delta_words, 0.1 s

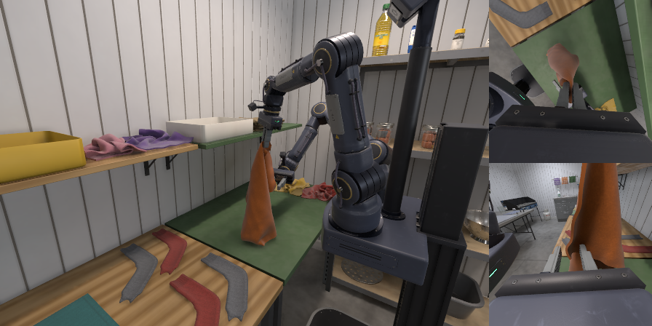R 128 358 931, -45 18 -88, -89 0 46, 35. L 84 176 925, -14 98 11, -38 -15 91, 6. Base. Camera 585, 0 27 96, 100 -1 0

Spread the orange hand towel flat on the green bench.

R left 3 down 1 near 6 tipaway 0 L right 0 tipaway 0 open 1 B500500500
